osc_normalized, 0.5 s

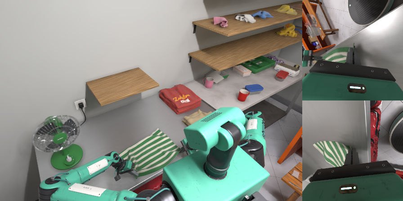R 461 -203 883, 46 18 -87, -88 -2 -47, 2. L 446 152 881, -31 -57 -76, 50 59 -64, 2. Base. Camera -175 382 1974, 70 -38 -61, -47 -88 1

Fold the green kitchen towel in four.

[0.000, 0.000, 0.000, 0.000, 0.000, 0.000, 1.00, -0.008, -0.007, 0.001, 0.000, 0.000, 0.000, 1.00, 0.000, 0.000, 0.000]
